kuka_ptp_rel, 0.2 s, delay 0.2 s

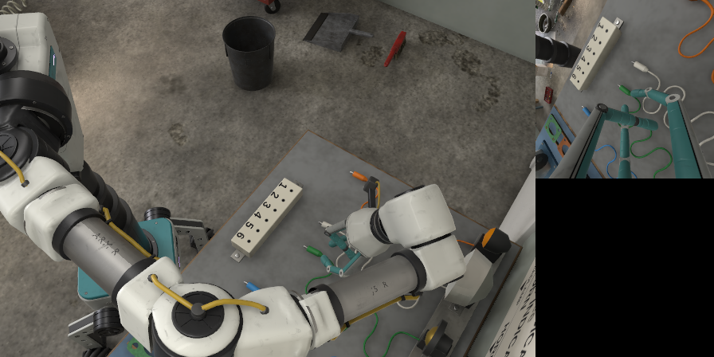R joints 106 57 -115 75 -58 91 -126, 519 -300 53, -35 30 -88, 67 -58 -47, 49, tips 0 53 154, 17 10 200, -17 10 200. Torso joints 264. Base. Camera 368 -678 935, 7 54 -84, 98 -20 -5

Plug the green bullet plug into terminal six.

PTP_REL {A1 -0.39, A2 -0.41, A3 -1.77, A4 -0.39, A5 1.45, A6 -1.16, A7 -1.03}
GRIP(48.5)
